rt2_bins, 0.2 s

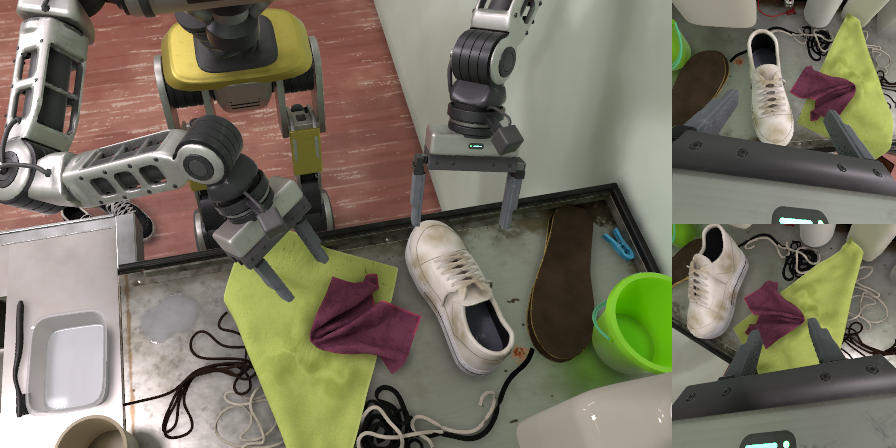R 515 35 1042, 47 40 -78, 63 -78 -2, 59. L 485 258 1064, 61 -13 -79, -22 -98 -1, 110. Camera 795 -4 1741, -44 12 -89, 20 98 4

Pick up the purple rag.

0 138 146 117 123 130 125 125 145 130 114 128 133 158 0
